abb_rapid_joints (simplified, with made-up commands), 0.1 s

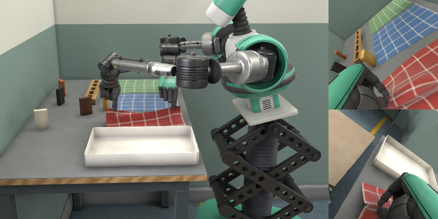R joints 94 35 -81 125 84 -62 7, 353 64 871, -4 -2 -100, 11 99 -2, 0, tips 12 37 123, 17 52 124, 6 45 63, -10 43 56, -22 42 50. L joints 109 37 -97 82 121 -60 -49, 579 63 870, 0 0 -100, -9 100 0, 0, tips 12 -40 123, 17 -52 125, 7 -45 63, -10 -43 55, -22 -42 51. Torso joints 156. Base. Camera 484 1481 1352, -6 -94 -33, -100 7 0
T_ROB_R: MoveAbsJ [94.5,34.9,-80.7,125.5,83.9,-61.8,7.3], v10, fine, tool0;
T_ROB_R: g_MoveTo 0.0;
T_ROB_R: Set_thumb [12.0,36.8,123.4];
T_ROB_R: Set_index [16.9,51.6,124.2];
T_ROB_R: Set_middle [6.5,44.8,62.7];
T_ROB_R: Set_ring [-9.8,42.7,55.5];
T_ROB_R: Set_little [-21.8,41.9,50.5];
T_ROB_L: MoveAbsJ [108.9,37.4,-96.8,82.0,121.1,-60.0,-48.6], v10, fine, tool0;
T_ROB_L: g_MoveTo 0.0;
T_ROB_L: Set_thumb [12.5,-39.8,123.2];
T_ROB_L: Set_index [16.6,-52.2,124.8];
T_ROB_L: Set_middle [6.8,-45.2,62.7];
T_ROB_L: Set_ring [-10.4,-43.3,55.4];
T_ROB_L: Set_little [-21.9,-41.7,50.8];
Set_torso [156.1];
Set_base [0.0,0.0,0.0];

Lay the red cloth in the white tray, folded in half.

T_ROB_R: MoveAbsJ [98.2,32.8,-75.3,121.8,93.7,-65.8,6.8], v300, fine, tool0;
T_ROB_R: Set_thumb [15.9,43.0,121.4];
T_ROB_R: Set_index [17.8,44.8,121.5];
T_ROB_R: Set_middle [6.5,44.9,62.7];
T_ROB_R: Set_ring [-10.1,42.2,55.7];
T_ROB_R: Set_little [-21.4,41.6,51.2];
T_ROB_L: MoveAbsJ [114.8,37.6,-96.5,81.3,124.2,-64.3,-46.6], v300, fine, tool0;
T_ROB_L: Set_thumb [15.3,-46.2,121.2];
T_ROB_L: Set_index [17.6,-45.5,122.6];
T_ROB_L: Set_ring [-10.7,-43.6,54.9];
T_ROB_L: Set_little [-21.4,-41.5,51.3];
Set_base [0.1,-0.1,0.0];
